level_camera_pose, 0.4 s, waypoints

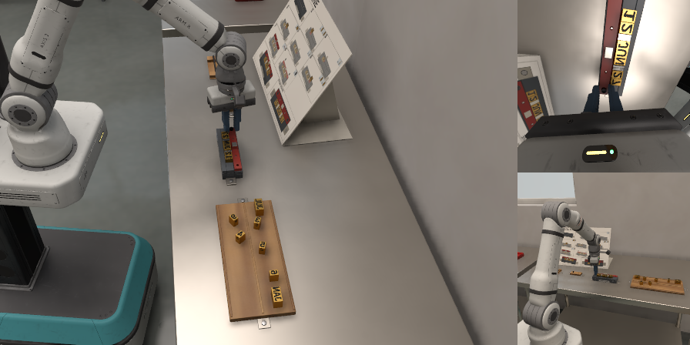R -45 910 1103, 0 100 0, -94 0 -34, 16. Base. Camera 955, 2 70 72, 100 -3 0
R489727526500600500406500466016 B500500500

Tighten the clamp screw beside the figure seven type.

R489727526500600500406500466000
